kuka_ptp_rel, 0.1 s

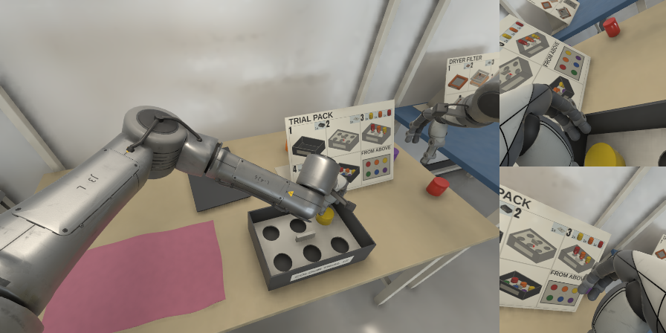R joints 34 86 -22 104 -111 72 -139, 587 -447 286, 0 1 -100, 97 -23 0, 70, tips 12 8 134, 26 94 135, 6 95 135, -11 44 71. L joints 85 9 -99 91 40 -50 79, 553 -253 99, 0 -1 -100, -71 71 -1, 53, tips 13 -15 134, 26 -83 136, 6 -84 136, -11 -46 61. Torso joints 803. Base. Head -1 44. Camera 138 -6 665, 72 -2 -69, -2 -100 0

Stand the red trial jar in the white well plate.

R: PTP_REL {A1 -1.08, A2 -0.56, A3 -0.55, A4 -2.34, A5 -1.41, A6 -1.48, A7 0.66}
R: GRIP(62.7)
R: SET_thumb({thumb_x -0.8, thumb_y -11.8, thumb_z 1.0})
R: SET_index({index_x 1.0, index_y 5.5, index_z -0.1})
R: SET_middle({middle_x 0.0, middle_y 3.7, middle_z 1.0})
R: SET_ring({ring_x 0.0, ring_y -1.0, ring_z 2.0})
L: PTP_REL {A1 0.63, A2 2.70, A3 0.57, A4 2.47, A5 0.75, A6 -0.10, A7 -0.71}
L: GRIP(67.9)
L: SET_thumb({thumb_x -0.5, thumb_y 1.7, thumb_z 0.2})
L: SET_index({index_x 0.0, index_y -2.4, index_z 0.0})
L: SET_middle({middle_x 0.0, middle_y -2.2, middle_z 0.0})
L: SET_ring({ring_x 0.0, ring_y -0.2, ring_z 2.3})
